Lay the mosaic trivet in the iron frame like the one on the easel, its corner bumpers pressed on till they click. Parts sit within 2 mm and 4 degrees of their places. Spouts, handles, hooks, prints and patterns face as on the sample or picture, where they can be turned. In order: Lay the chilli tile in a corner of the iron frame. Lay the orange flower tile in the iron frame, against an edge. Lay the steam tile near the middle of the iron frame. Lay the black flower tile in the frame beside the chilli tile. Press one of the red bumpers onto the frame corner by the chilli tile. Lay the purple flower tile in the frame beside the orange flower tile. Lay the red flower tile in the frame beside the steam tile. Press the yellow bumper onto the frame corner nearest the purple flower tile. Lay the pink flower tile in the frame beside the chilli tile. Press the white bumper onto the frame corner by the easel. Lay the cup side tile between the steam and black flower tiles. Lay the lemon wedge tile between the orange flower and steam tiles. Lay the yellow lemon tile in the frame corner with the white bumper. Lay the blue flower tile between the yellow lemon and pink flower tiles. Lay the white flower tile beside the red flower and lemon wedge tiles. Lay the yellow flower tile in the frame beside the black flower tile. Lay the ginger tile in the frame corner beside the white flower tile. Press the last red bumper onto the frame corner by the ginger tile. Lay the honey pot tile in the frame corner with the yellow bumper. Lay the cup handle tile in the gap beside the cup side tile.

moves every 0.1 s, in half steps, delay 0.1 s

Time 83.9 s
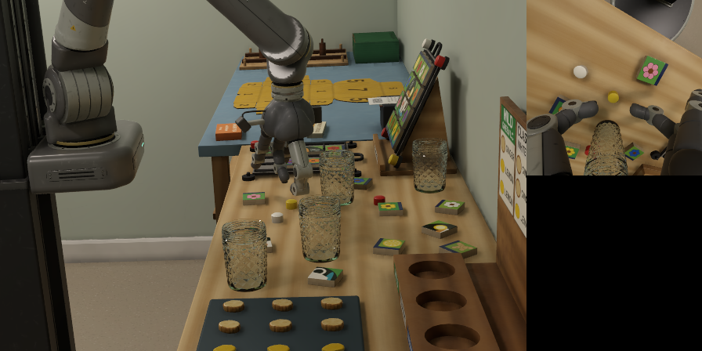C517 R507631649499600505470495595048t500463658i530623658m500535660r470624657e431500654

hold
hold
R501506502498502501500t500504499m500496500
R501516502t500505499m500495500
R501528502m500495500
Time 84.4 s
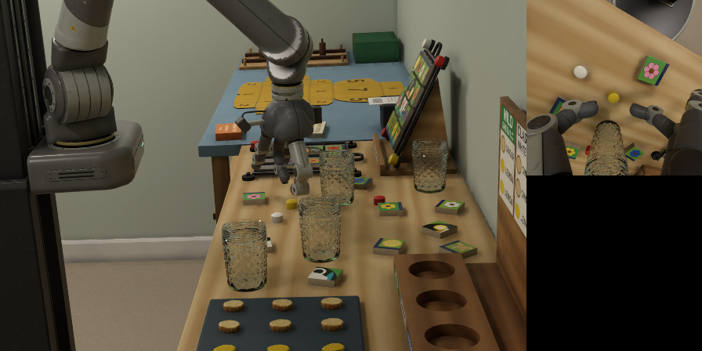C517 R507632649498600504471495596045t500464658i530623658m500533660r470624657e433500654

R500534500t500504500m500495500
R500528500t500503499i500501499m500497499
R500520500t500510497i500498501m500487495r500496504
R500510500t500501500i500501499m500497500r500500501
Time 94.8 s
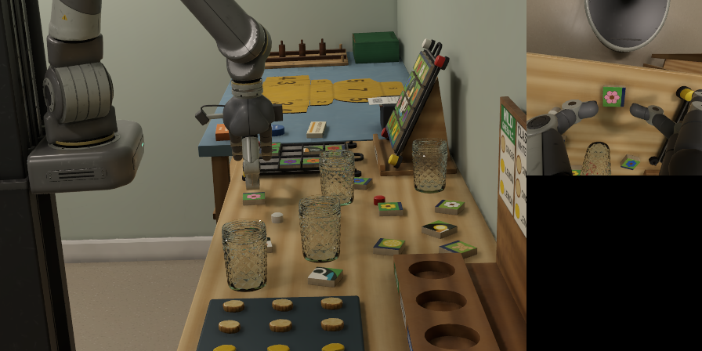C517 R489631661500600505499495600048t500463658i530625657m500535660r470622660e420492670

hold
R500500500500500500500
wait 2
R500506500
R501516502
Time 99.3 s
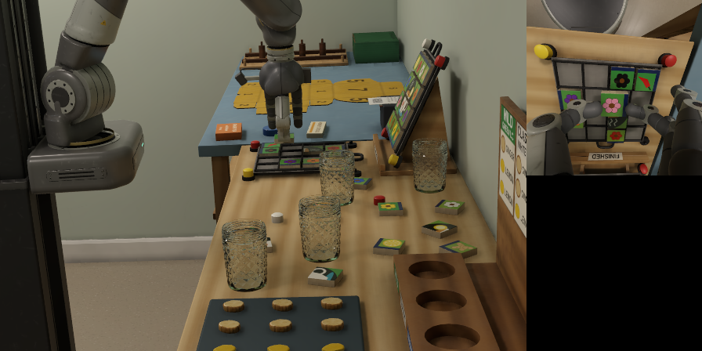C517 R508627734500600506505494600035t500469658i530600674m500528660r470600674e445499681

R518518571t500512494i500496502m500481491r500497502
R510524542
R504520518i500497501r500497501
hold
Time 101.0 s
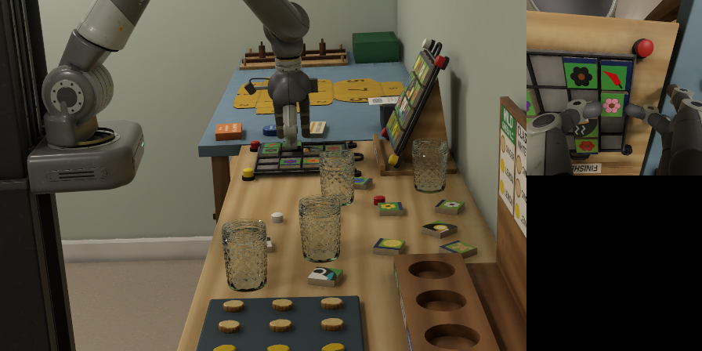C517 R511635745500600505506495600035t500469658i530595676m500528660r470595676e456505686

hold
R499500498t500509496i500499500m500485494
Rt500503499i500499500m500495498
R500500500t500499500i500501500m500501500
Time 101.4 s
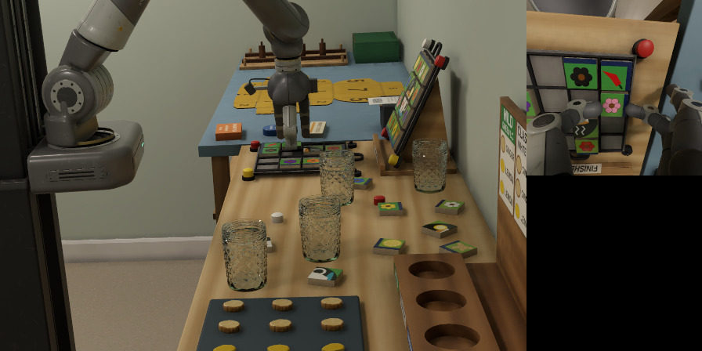C517 R510635745501600505506495600035t500469658i530594676m500528660r470595676e456505686

Rt500498500i500501500m500502500
Rt500496500m500504500
Rt500494500i500507497m500506500r500507497
Ri500516491r500516492
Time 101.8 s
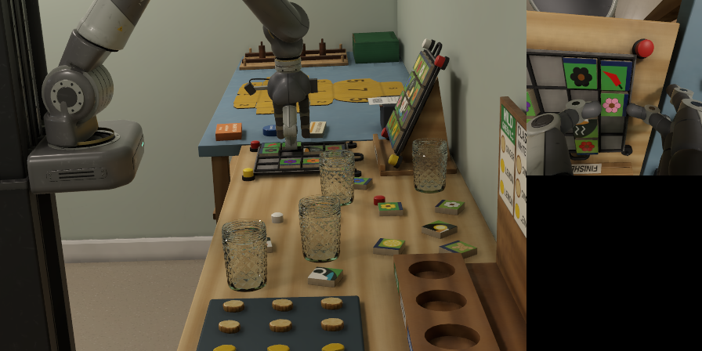C517 R510635745501600505506495600042t500466658i530597675m500532661r470597675e456505686

Ri500517490r500517490
Ri500516489r500516489
Ri500513491r500514489
R500496500i500510493r500510492
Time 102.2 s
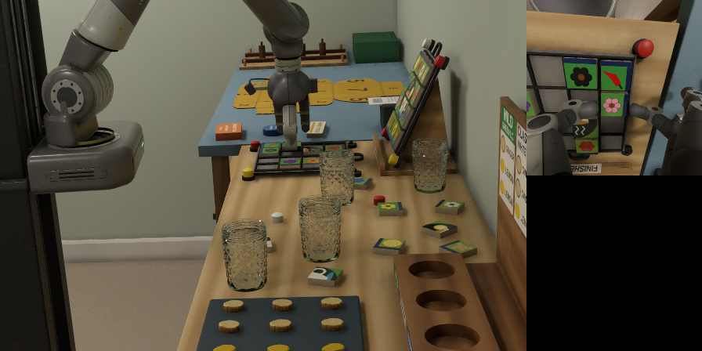C517 R510635745501600505506495600047t500463658i530618662m500534661r470617662e456505686

R499484498i500506495r500507495
R499470492
R496462467i500502498
R495464439498498501500i500505496
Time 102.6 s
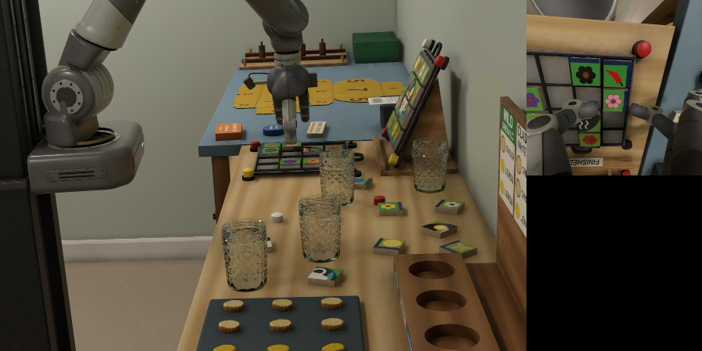C517 R510630742501600505506495600048t500463658i530621660m500534661r470625657e451502684

R493474415
R491488401501498502500i500502498
R489496396
R489498396500498500500
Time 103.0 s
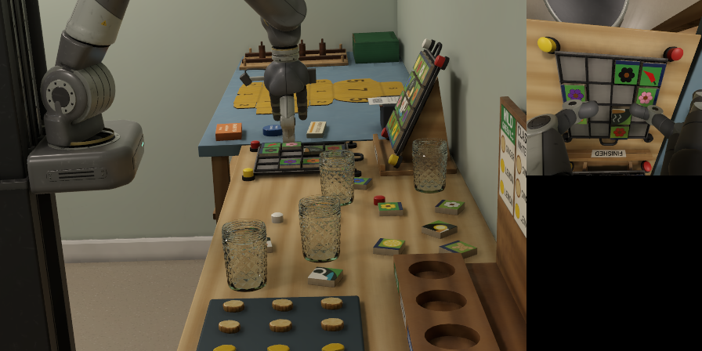C517 R508626721500600505505495600048t500463658i530624657m500534661r470624657e440497678

R491500395
R491502395498498501500
R491502395
R489500396500498500500
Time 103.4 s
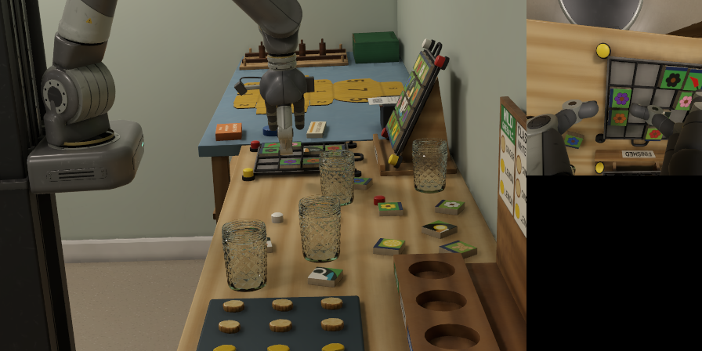C517 R506626698500600505503495600048t500463658i530624657m500534661r470624657e432495673

R489500396e475496474
R491500395498498501500
R491500395
R490500397
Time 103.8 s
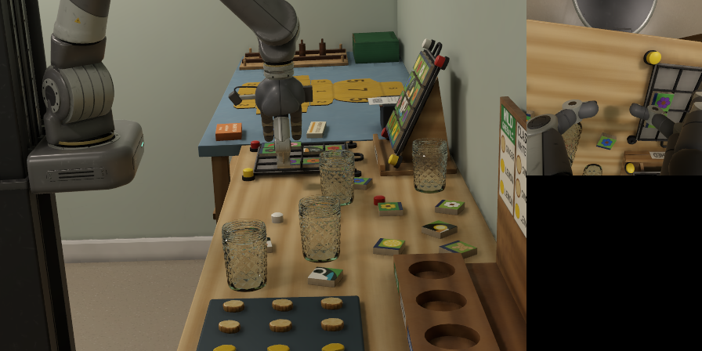C517 R504626675500600505501495600048t500463658i530624657m500534661r470624657e427494668

R490500397500498500500
R491500395
R491500395
R489502396498498501500
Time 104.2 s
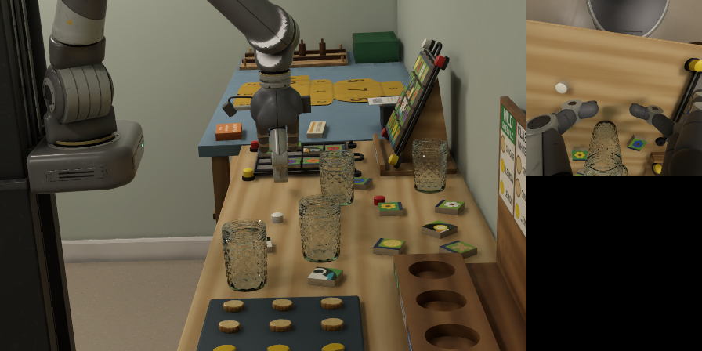C517 R502626652500600506500494600048t500463658i530624657m500534661r470624657e425496661

R489508400
R493514409
R494520437
R497522469
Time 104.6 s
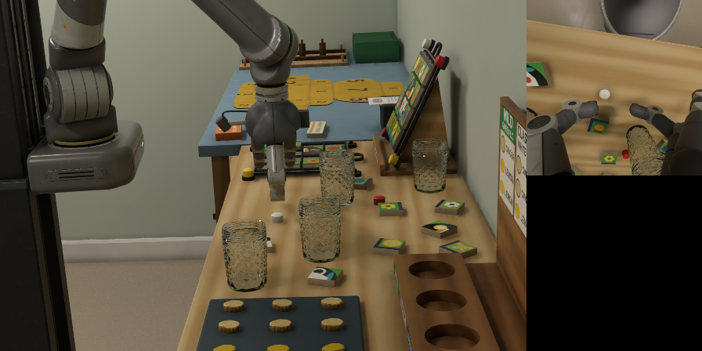C517 R500629633500600506499494600048t500463658i530624657m500534661r470624657e426499652

R500514489
R501506497
hold
hold
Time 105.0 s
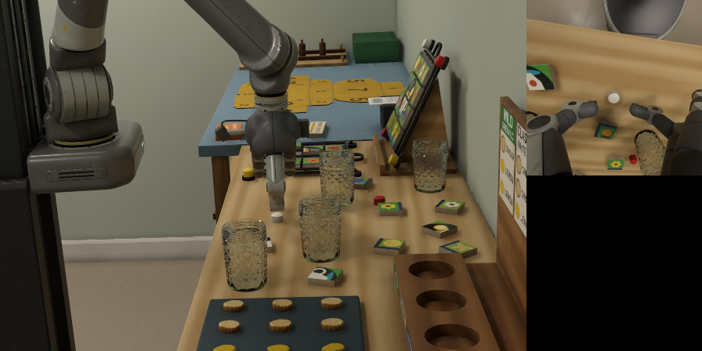C517 R500631631500600505499495600048t500463658i530624657m500534661r470624657e427500651

hold
R501502502500506500500t500505500m500495500
R501508502500514500500
R501520502500518500500m500495500
R500528500500518500500t500505499m500495499
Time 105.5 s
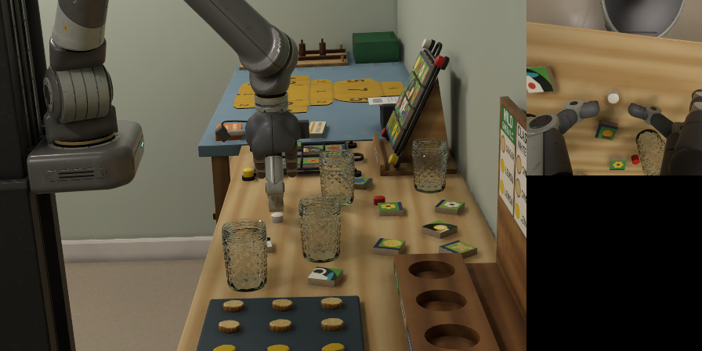C517 R500633631500600505506495600040t500467658i530624657m500530660r470624657e428500650

R500528500t500506498i500498502m500493497r500499501
R500524500t500503500i500500499m500498500r500500499
R498516501t500504499i500498502m500493498r500499501
Rt500500501i500502499m500502501r500501499
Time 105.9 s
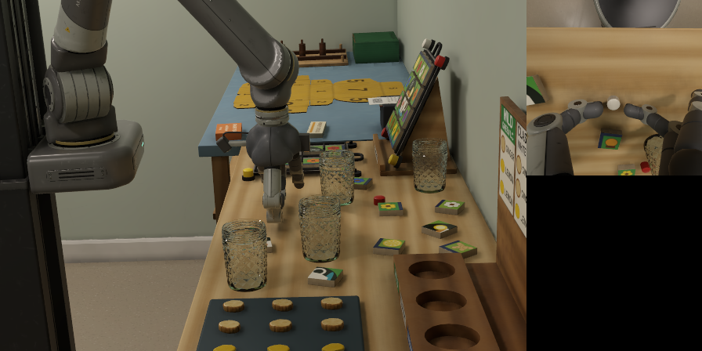C517 R500639631500600505512495599029t500472658i530623658m500524659r470622660e431502648

Rm500502501r500504496
Rt500499500r500503497
Rt500504500m500496501
Rt500506499
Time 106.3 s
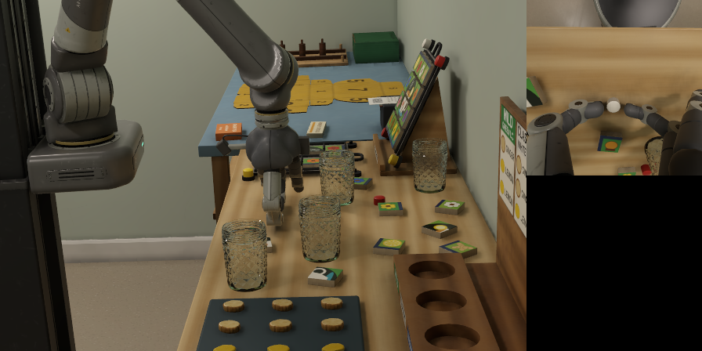C517 R500639631501600505512495599031t500472658i530624658m500526660r470622660e431502648

Rt500505500m500495500
Rt500504500m500495500
Rm500495500
Rt500503500m500495500
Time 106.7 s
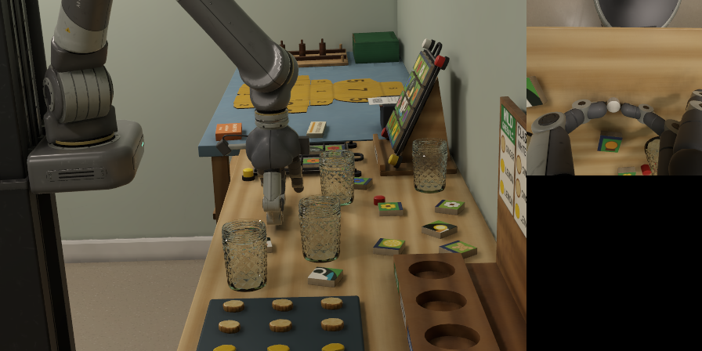C517 R500639631501600505512495599019t500477658i530624658m500519660r470622660e431502648

Rt500504500m500495500
Rt500501499m500497498
Rt500502498i500499501m500495497r500501499
Rt500503498i500497502m500493497r500499500
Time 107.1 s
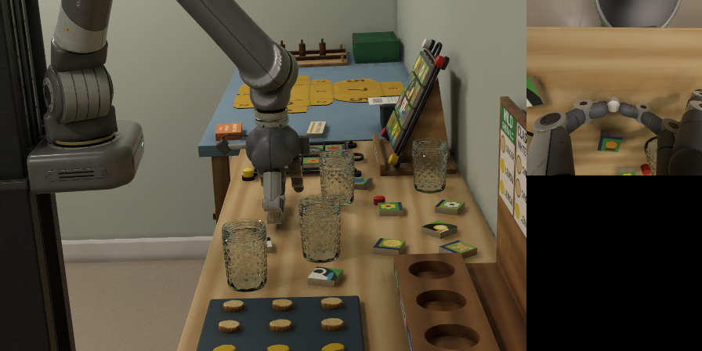C517 R500639631501600505512495599015t500478658i530624658m500517660r470622660e430502648

Ri500497503m500494498r500499501
Ri500497502
Rt500504498i500495504m500494497r500501499
Ri500495504m500493497r500499500
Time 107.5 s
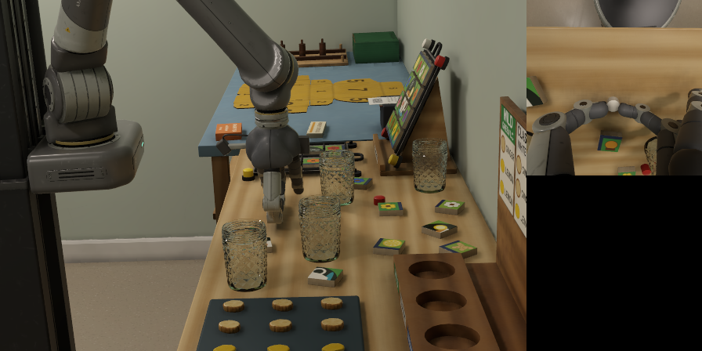C517 R500639631501600505512495599014t500478658i530619661m500516660r470619662e430502648

Rt500505497i500493505m500492496r500498501
Rm500491496r500495504
R500498500t500506497i500495503r500492506
R501484502i500495503m500490495
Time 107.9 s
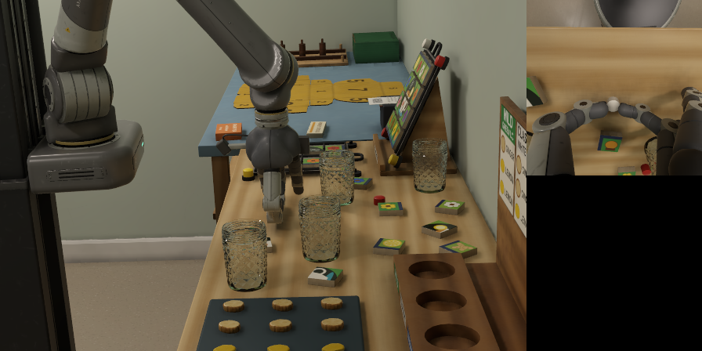C517 R500639631501600505512495599014t500479658i530612667m500516660r470615665e430502648

R501468508t500507497i500495503m500489495r500496502e482488514
R505456535t500508496i500495503m500488494r500497502e479482531
R509452566i500496503m500487493r500496502e484476548
R515462589t500509496i500496502m500486493r500495503e492478552
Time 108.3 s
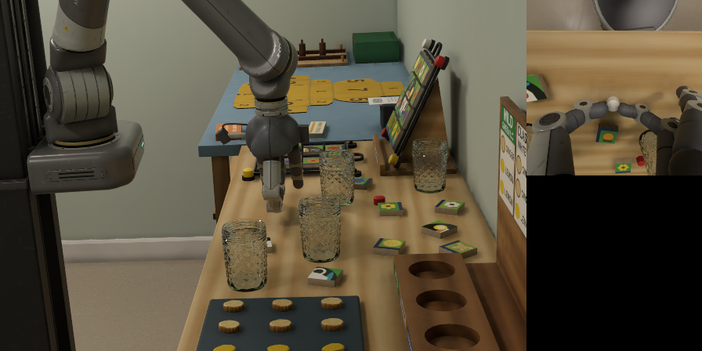C517 R501631637501600505512495599014t500479658i530607670m500516660r470609669e427498655

R520476600500498500500t500509495i500496502m500485492r500495503e500484544
R523488606t500510495i500496502r500495503e508492534
R525494607i500497502m500484491r500495502
R527498606500498500500t500511494i500496502m500483490r500496502
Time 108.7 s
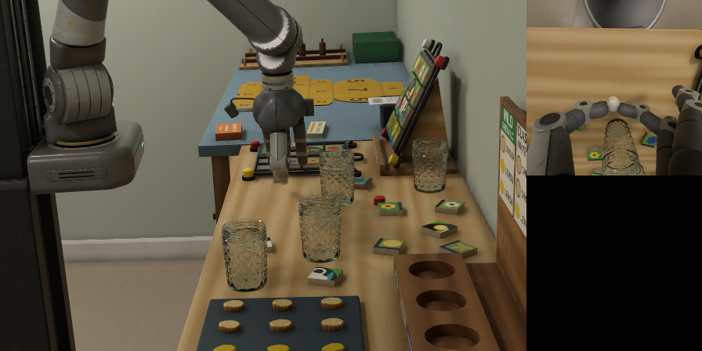C517 R505626659501600505511495599014t500479658i530602673m500516661r470602673e428496664

R529500605i500496502m500482490r500496502
R531500604
R533500604502498499500i500497502r500496502
R536500602
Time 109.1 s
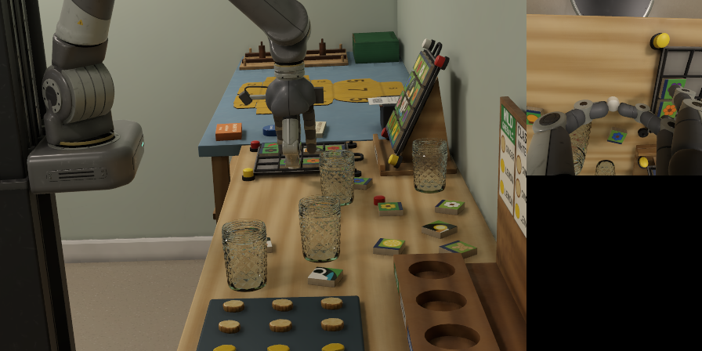C517 R512626682501600504510496599014t500479658i530598675m500516661r470598675e435497668

R538502601
R541500602500498500500
R542500601i500498500r500499500
R544500601502498499500
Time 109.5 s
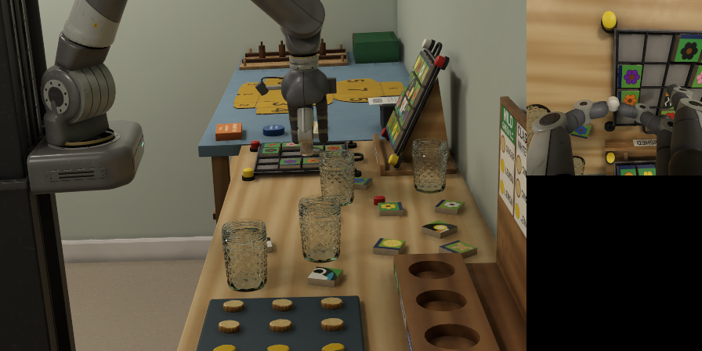C517 R520626705500600504509496600014t500479658i530596676m500516661r470596676e447501673

R545500598502498499500
R549500596
R551500596502498499500
R553502595
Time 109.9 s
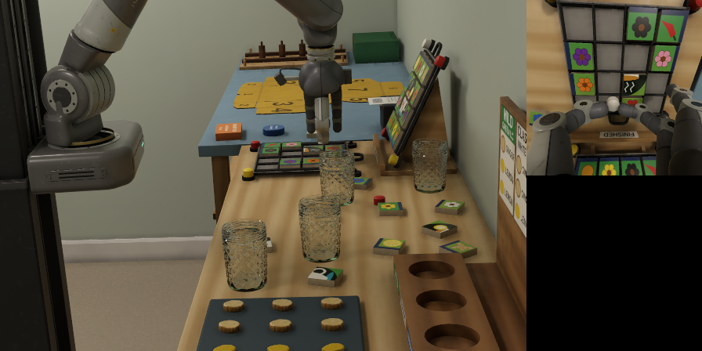C517 R531626726500600504508496600014t500479658i530594676m500516661r470595676e460508680

R554504594501498497500e559546540
R555512590
R551520580
R535526555
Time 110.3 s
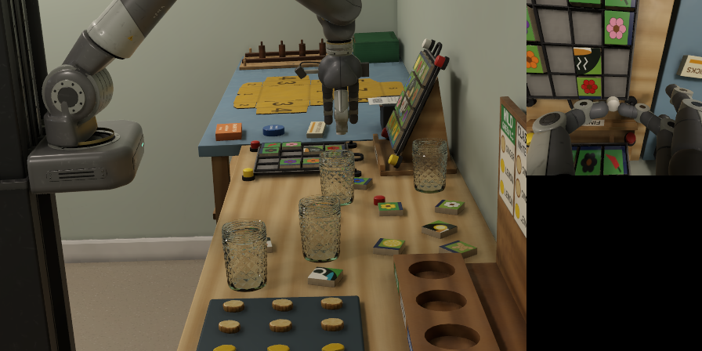C517 R542628747500600504507496600014t500479658i530594676m500516661r470595676e473520690

R518528527
R505518507501498497500
hold
R500498500
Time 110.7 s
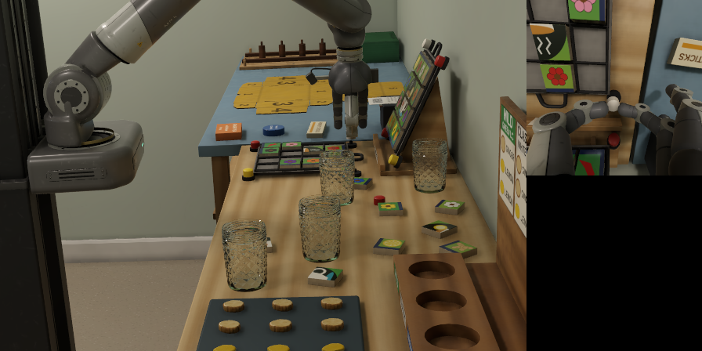C517 R546633752500600504506496600014t500479658i530594676m500516661r470595676e476523693

R500498500500500500500
hold
hold
hold
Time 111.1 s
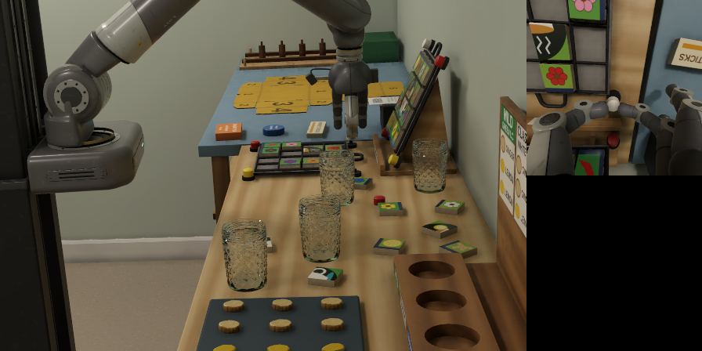C517 R546633752501600504506496600014t500479658i530594676m500516661r470595676e476523693

R503502501
R503506503
R502514504503500501500
R501518502
R499518498
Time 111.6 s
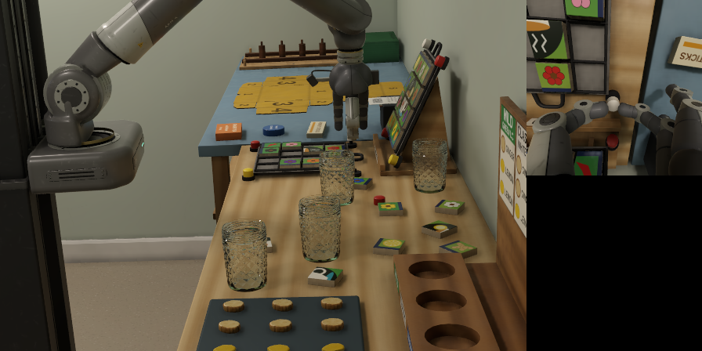C517 R547635753500600506506494600014t500479658i530594676m500516661r470595676e477524693

R497522499
hold
R502510499
hold
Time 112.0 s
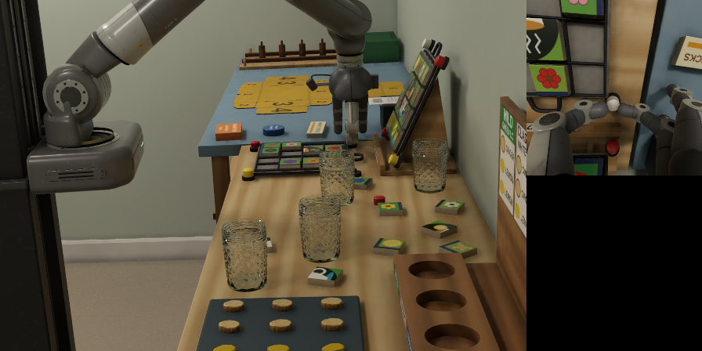C517 R546636753501600506506494600014t500479658i530594676m500516660r470595676e477525692

hold
R502516499t500517490i500502499m500474483r500502499
R502524499t500522487m500467477
R502532499i500501500m500467476r500501500
R503542501t500522487i500500501r500499501
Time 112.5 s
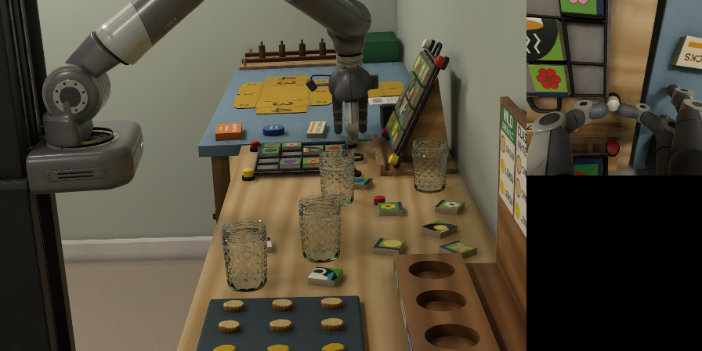C517 R546637753501600506506494600014t500479657i530596675m500516660r470596675e477525693

R503548501i500499501
R503552501499498503500
R503552501
Rt500522490i500499500m500466480
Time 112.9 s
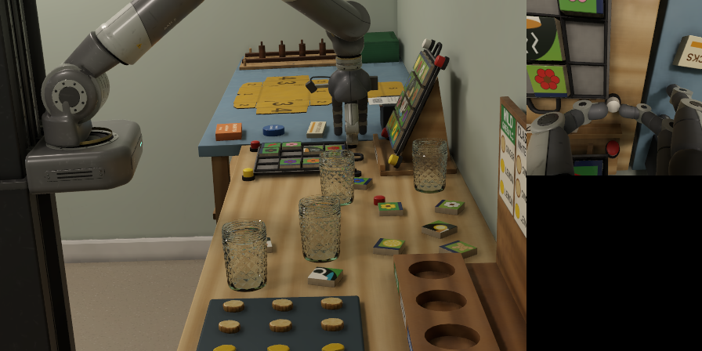C517 R546638753502600506506494600016t500478655i530594676m500517657r470595676e478525693

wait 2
R502542499t500519492m500470484r500499500
R502532499t500517494m500473487
R502518499499500503500t500516495m500475489
R502504499t500515495m500477490
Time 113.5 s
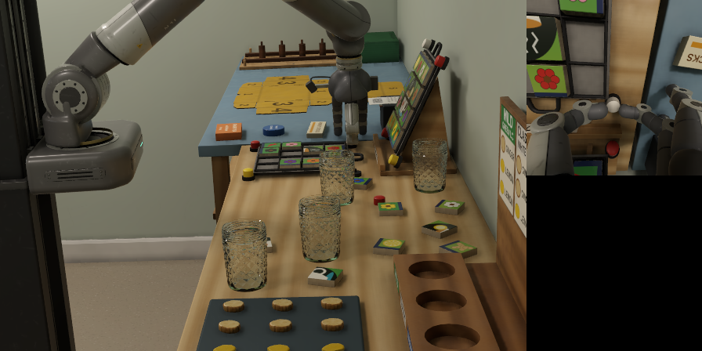C517 R546637753501600505506495600015t500478656i530594676m500517658r470594676e477525693

R502496499t500514495m500478490
R502490499t500513494m500479489
hold
Rm500481488
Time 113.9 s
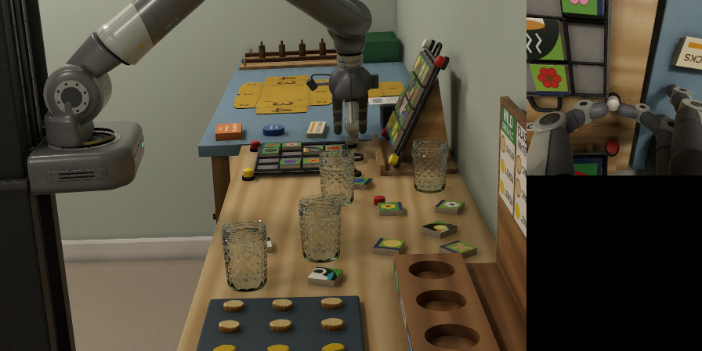C517 R546636753500600505506495600013t500479659i530594676m500515661r470594676e477525693

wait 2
Rt500512493
Rm500481489
R502494499
hold
Rt500509495m500486492
Rt500503498m500495497
Rt500499500m500501500
Rt500498500m500502500
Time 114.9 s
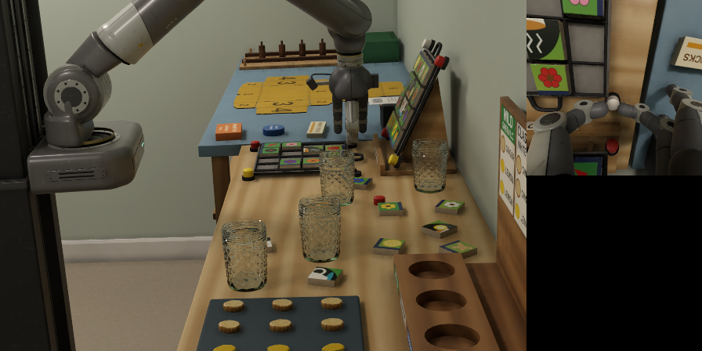C517 R546636753500600505506495600013t500479659i530594676m500516661r470594676e477524693

Rt500496500m500504500
R500500500t500493500i500507497m500508500r500507497
Rt500486501i500516491m500515499r500516491
Rt500488499i500517491m500515499r500517491
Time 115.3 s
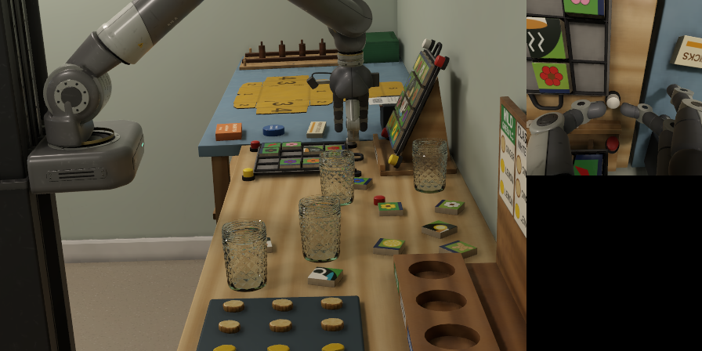C517 R547635753500600505506495600029t500472659i530601673m500524661r470601673e477524693

Ri500516490r500516490
Ri500514490r500514490
Rt500498500i500511491r500512491
hold
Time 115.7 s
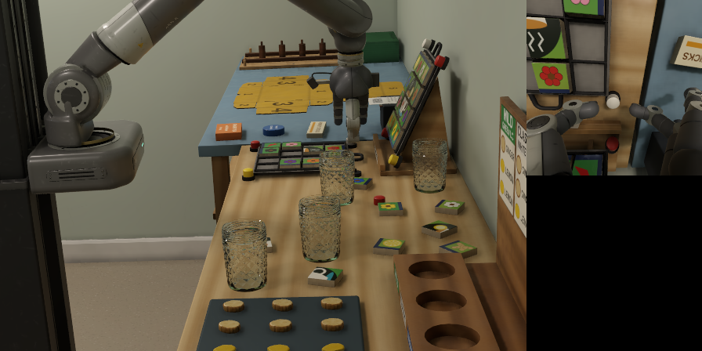C517 R547635753500600505506495600047t500463657i530620661m500534660r470621660e477524693

R500498500i500504497r500504497
R500484500
R499464498i500501499
R499434492r500501499
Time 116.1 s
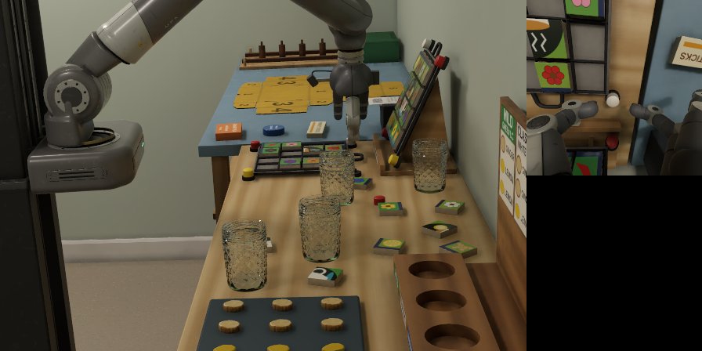C517 R547632753500600505506495600048t500463658i530625657m500534660r470623658e476523693

R497410484
R494404467i500503497
R493408450500502500500r500502498
R492422432e460464463
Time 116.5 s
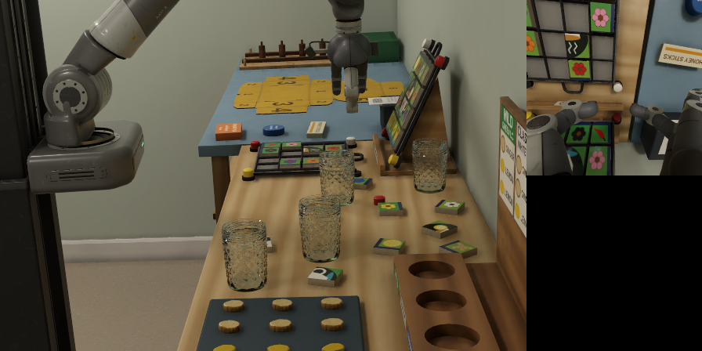C517 R546612746501600505506494600048t500463658i530622660m500535660r470623659e467514689

R488434418499504503500e460466459
R488450407499504503500i500504496
R485464402
R485478397499504503500
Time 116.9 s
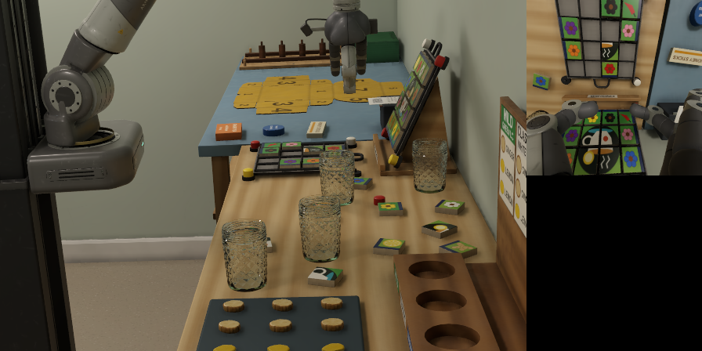C517 R543600727501600505508494600048t500463658i530622660m500535660r470623659e457506680

R488488403
R489496426
R492498453500502500500
R497498477
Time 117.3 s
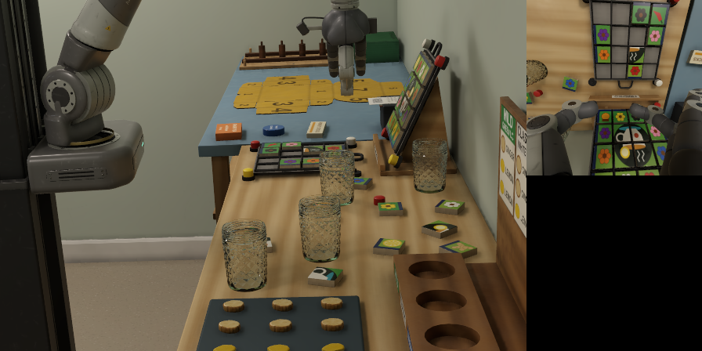C517 R540598710501600506510494599048t500463658i530622660m500535660r470623659e450503675

hold
hold
hold
B500500499
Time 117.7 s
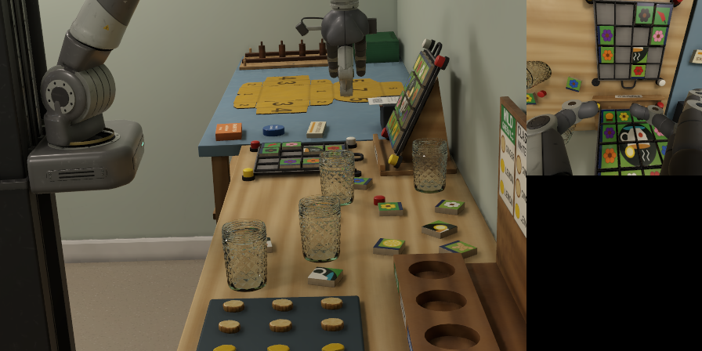C517 R540598709501600506510494599048t500463658i530622660m500535660r470623659e450503674

B499500492
B498500479
B496500464
R500500496 B495500451
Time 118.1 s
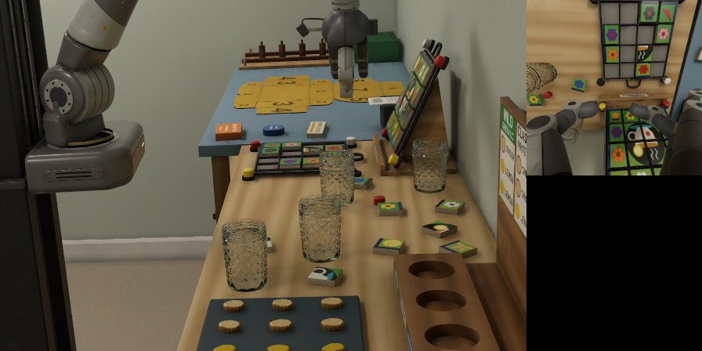C517 R541598700501600505516495599048t500463658i530622660m500535660r470623659e448503671

B494500441
B493500433
R499500498 B493500429
R499500498 B493501428
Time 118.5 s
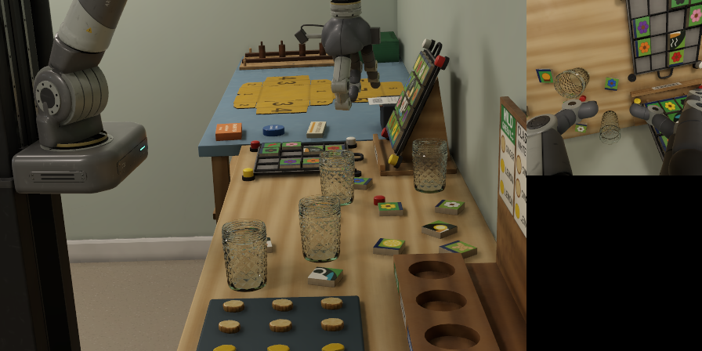C517 R537598670502600505535495593048t500463658i530622660m500535660r470623659e441503659

B493501430
B493500436
B494500444
B495500455
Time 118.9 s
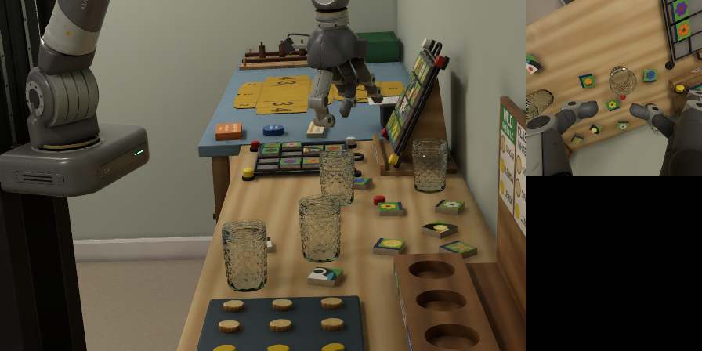C517 R528598640503600505553494585048t500463658i530622660m500535660r470623659e431503649

R502500501 B496500469
B498500484
R502500504 B504500490
R502500504 B515500481
